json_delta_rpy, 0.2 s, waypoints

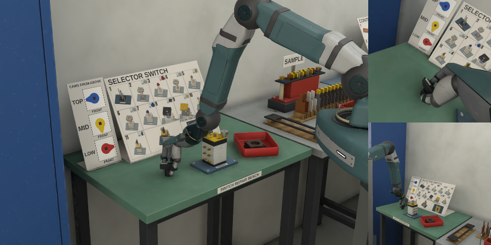R 491 -375 19, 21 11 -97, 48 -88 0, 7, tips 15 30 125, 16 62 125, 7 44 67. Base. Camera 698 1120 757, -16 -92 -36, -99 17 0

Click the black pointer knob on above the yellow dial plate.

{"arm": {"position": {"x": -1.7, "y": 0.4, "z": -2.5}, "rotation": {"roll": 3.4, "pitch": -6.1, "yaw": -8.1}, "grip": 0.00, "thumb": {"thumb_x": 0.1, "thumb_y": 5.0, "thumb_z": -1.1}, "index": {"index_x": 0.7, "index_y": -5.4, "index_z": -1.4}, "middle": {"middle_x": -0.1, "middle_y": 0.0, "middle_z": 0.9}}}
